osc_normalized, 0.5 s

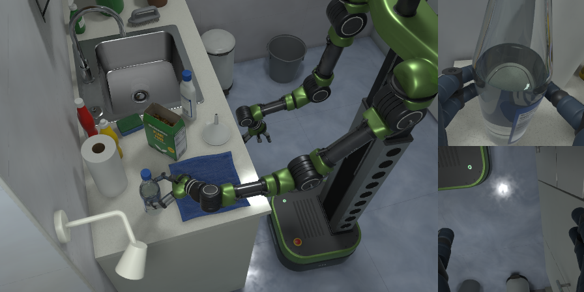R 364 -221 804, 0 0 -100, 100 0 0, 126, tips 0 -75 146, 12 74 147, -12 74 147. L 879 177 1170, 93 -15 -35, -16 -99 0, 65, tips 0 41 145, 12 -41 147, -12 -42 146. Camera 793 910 2462, -12 -56 -82, -98 19 1

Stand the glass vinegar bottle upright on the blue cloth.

[0.000, 0.000, 0.000, 0.000, 0.000, 0.000, -1.00, 0.000, 0.000, 0.000, 0.000, 0.000, 0.000, 0.000, 0.000, 0.000, -0.393, -0.003, 0.058, 0.000, 0.000, 0.000, 0.20, 0.000, 0.000, 0.000, 0.000, 0.000, 0.000, 0.000, 0.000, 0.000]
